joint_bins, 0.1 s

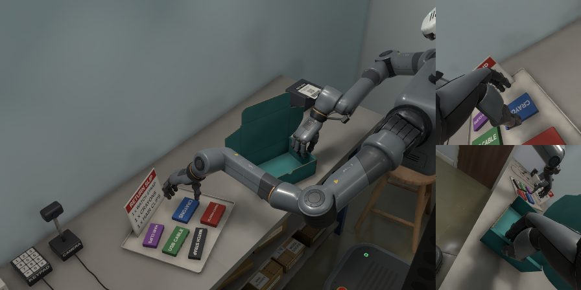R joints 52 41 -74 125 46 -56 22, 400 88 65, 0 -1 -100, 29 96 -1, 6, tips 17 36 124, 25 58 125, 6 57 125, -13 56 121. L joints 17 69 -20 88 52 -54 32, 615 516 79, 0 0 -100, -97 -26 0, 68, tips 17 -4 123, 27 -89 125, 6 -89 125, -16 -90 121. Torso joints 658. Camera -162 1241 1165, 50 -58 -64, -78 -62 -4

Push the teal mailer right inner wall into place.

128 128 128 128 128 128 128 0 128 128 128 128 127 128 128 127 128 128 127 127 128 128 128 128 128 128 128 181 128 128 128 128 128 128 128 128 128 128 128 128 128
